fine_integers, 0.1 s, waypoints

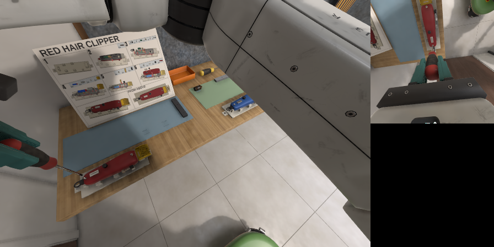R 730 385 1079, 0 0 -100, -100 -5 0, 29. Base. Head -28 54. Camera 507 161 1303, 51 -27 -81, -47 -88 0
72962,38537,107881,-22786,21613,-53,2877,0,0,0,-4882,9502

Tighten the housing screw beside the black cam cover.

72936,37651,108781,-24545,19615,-63,1915,9,-16,1,-4880,9501
